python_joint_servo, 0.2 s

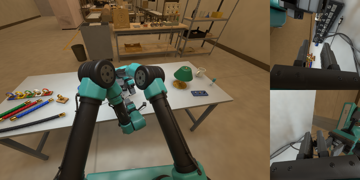R joints -23 64 67 -16 102 95, 627 -40 925, -61 -33 -72, -62 -37 69, 12. L joints -26 57 138 -132 104 86, 539 10 920, 94 35 -6, -3 -7 -100, 30. Camera 52 -7 1506, 72 -6 -69, -9 -100 0
right.servo_j([-0.406, 1.116, 1.177, -0.287, 1.785, 1.655])
right.gripper.move(0.012)
left.servo_j([-0.459, 1.001, 2.413, -2.296, 1.821, 1.503])
left.gripper.move(0.030)

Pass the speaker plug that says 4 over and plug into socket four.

right.servo_j([-0.405, 1.117, 1.176, -0.286, 1.785, 1.655])
right.gripper.move(0.000)
left.servo_j([-0.438, 1.029, 2.364, -2.409, 1.850, 1.404])
